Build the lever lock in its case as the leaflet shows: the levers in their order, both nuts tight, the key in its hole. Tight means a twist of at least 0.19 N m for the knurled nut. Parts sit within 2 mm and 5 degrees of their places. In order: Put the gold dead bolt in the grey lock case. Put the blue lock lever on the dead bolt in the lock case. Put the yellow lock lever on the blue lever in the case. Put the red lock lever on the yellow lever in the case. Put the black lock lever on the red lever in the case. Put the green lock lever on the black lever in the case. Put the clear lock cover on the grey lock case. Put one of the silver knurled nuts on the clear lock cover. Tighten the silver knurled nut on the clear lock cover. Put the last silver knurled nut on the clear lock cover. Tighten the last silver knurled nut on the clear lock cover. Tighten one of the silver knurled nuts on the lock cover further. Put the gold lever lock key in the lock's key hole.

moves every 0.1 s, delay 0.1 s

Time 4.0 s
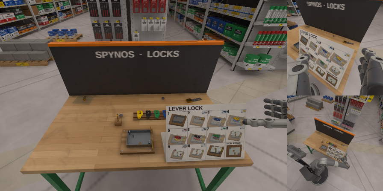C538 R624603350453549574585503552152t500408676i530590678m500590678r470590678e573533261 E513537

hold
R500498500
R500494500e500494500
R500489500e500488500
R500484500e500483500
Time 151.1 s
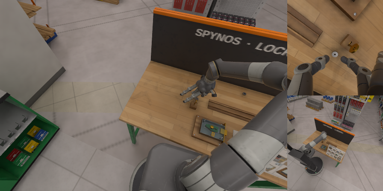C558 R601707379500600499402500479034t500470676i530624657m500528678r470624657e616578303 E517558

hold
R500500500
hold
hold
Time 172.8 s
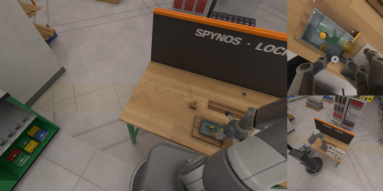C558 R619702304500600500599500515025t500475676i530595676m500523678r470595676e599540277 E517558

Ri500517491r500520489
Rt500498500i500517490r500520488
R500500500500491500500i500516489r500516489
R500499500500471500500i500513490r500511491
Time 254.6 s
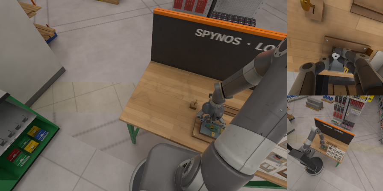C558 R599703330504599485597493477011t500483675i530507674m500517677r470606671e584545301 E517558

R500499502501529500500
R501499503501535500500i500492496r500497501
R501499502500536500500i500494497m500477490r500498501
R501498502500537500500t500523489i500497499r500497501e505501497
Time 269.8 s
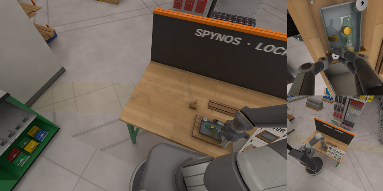C558 R621702303515599497560493580017t500480674i530502670m500520678r470594676e608543265 E517558

Rt500487501i500528507m500509500r500520489
Rt500487501m500506500
Rt500496501i500509503r500515489
Rt500501501i500504502r500511492
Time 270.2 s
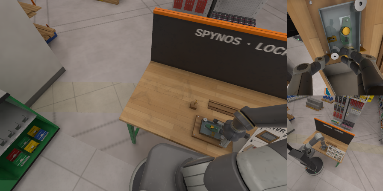C558 R621702303515599498560492580038t500467675i530527677m500529678r470612666e607543265 E517558

Ri500503502r500509494
Rr500506496
hold
Ri500504502r500501499
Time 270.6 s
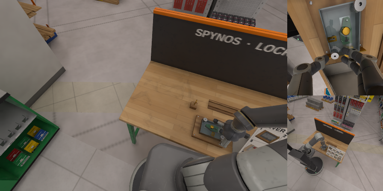C558 R621702303515599498560492579037t500469676i530528678m500529678r470624657e607543265 E517558

Rr500501499
R501499500
R501496500
R500489500
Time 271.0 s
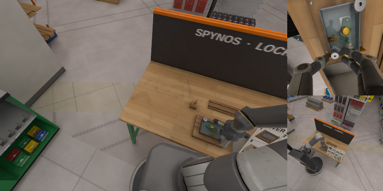C558 R621702303515599498560492579036t500469676i530530679m500529678r470623659e607543264 E517558

R499483500i500499499
R499483500i500498499
R500487500i500498499
R501493500
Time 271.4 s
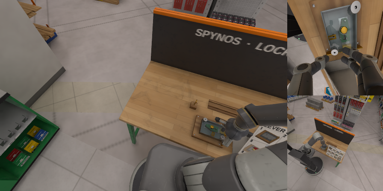C558 R621695303516599498560492579036t500469676i530530679m500529678r470623659e601538261 E517558

hold
hold
hold
Rt500492503i500512503m500507503
Rt500473506i500537505m500526505
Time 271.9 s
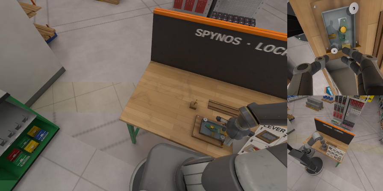C558 R621694303515599498560493579037t500469676i530529678m500529678r470623659e601538261 E517558

Rt500454504i500572492m500547503
Rt500450498i500578478m500547498
Rt500464495i500555476m500536494
Rm500519495
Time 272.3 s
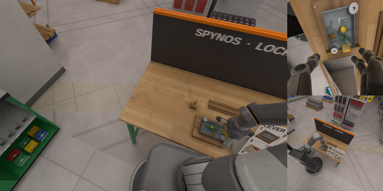C558 R621694303515599498560493579131t500424681i530608670m500577682r470623659e601538261 E517558

Rt500487496i500510491
hold
Rt500499499i500503497m500496500
R499497501t500511499i500502499m500488500
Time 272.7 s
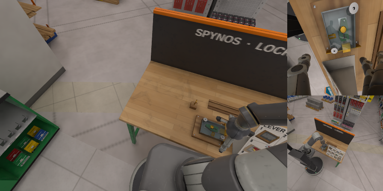C558 R621694303515599498560493579152t500408676i530623657m500590678r470623659e601538261 E517558

R498493503t500511500m500488500
R496490509501499500500t500510499m500489499
R492489516503498501500t500508500m500489500
R487490526504496501500t500507500m500488500
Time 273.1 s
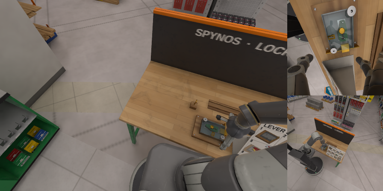C558 R620691306515599499559492580131t500421676i530625657m500575678r470623659e598536260 E517558

R482491534505495501500t500507499m500488500
R479493539506495501500t500507499m500488500
R478495541507495502500t500507499m500488500e502503509
R478496543506494502500t500508500m500488500e507506511
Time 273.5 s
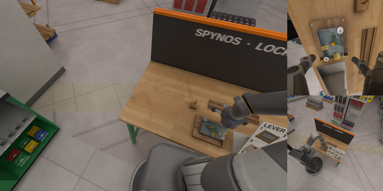C558 R612687321514599508554486583108t500429676i530625657m500560678r470623659e597536264 E517558

R479497543504494502500t500509500m500488500
R478499544502494502500t500510500m500488500
R478499544499495503500t500510500m500488500
R478500544497495503500t500510500m500488500
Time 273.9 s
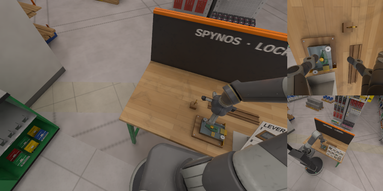C558 R602686341510599513547484587084t500439676i530625657m500545678r470623659e601541273 E517558

R478501544497495503500t500510500m500488500
R480504541497495503500t500510500m500490500e512523529
R483506535497495503500t500512500m500495500e510523527
R489508525498497502500t500512500m500497500e506518523
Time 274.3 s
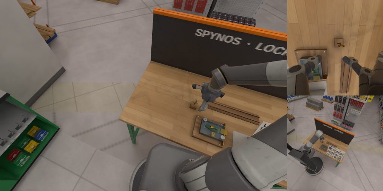C558 R593687359504600508541491591059t500450676i530625657m500532678r470623658e606550286 E517558

R493509516499498501500t500512500m500498500e504514517
R496508508t500512500
R499506503t500502500m500495499r500501499
Rt500511497i500497503m500481494r500499501
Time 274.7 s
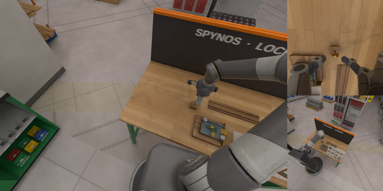C558 R590691365503600506538494592043t500463676i530625657m500529678r470623658e607555291 E517558

R500501500t500505500i500499500m500501500r500502498
Rt500510498i500498501m500492498r500500499
Rt500501501i500502498m500510503r500503497
Rt500499501r500504496
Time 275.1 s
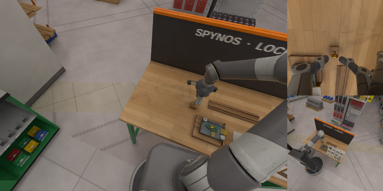C558 R590692365503600506538493592028t500470675i530622658m500521676r470621661e607555292 E517558

Rr500505496
Rr500505496
hold
Rr500501499
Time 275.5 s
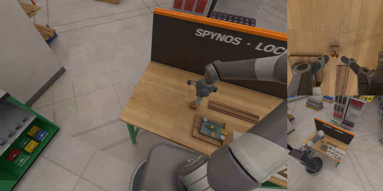C558 R590691365503600506538493592037t500469676i530625657m500529678r470624657e607555292 E517558

R501502500r500501499
R502505499
R503509499500501500500
R504512499
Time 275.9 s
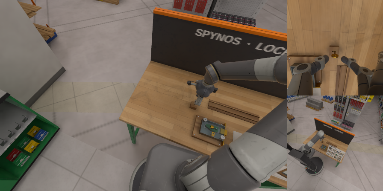C558 R591694365503600506539493592037t500469676i530625657m500529678r470624658e608556292 E517558

R504513500
R503513500
R501511500
R500509501
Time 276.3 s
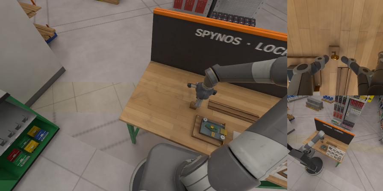C558 R592699365502600506539494592037t500469676i530625657m500529678r470623658e609559295 E517558

R501506501
R501504500
hold
R499500500500501500500
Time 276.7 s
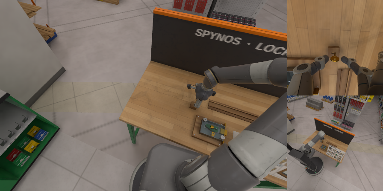C558 R592701365503600506539493592037t500469676i530625657m500529678r470623658e609560296 E517558

hold
R500500500
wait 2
Rt500503500m500497500r500501499
Rt500505500m500495500
Rt500505500
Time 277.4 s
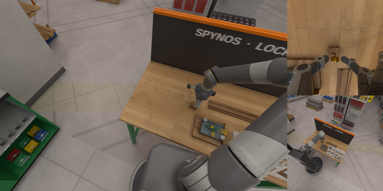C558 R592701365503600506540493591035t500470676i530625657m500528678r470623659e609560296 E517558

Rt500505500m500495500r500502498
Rt500505500m500495500
Rt500501500m500499500
Rt500503499i500498502m500494498r500501499
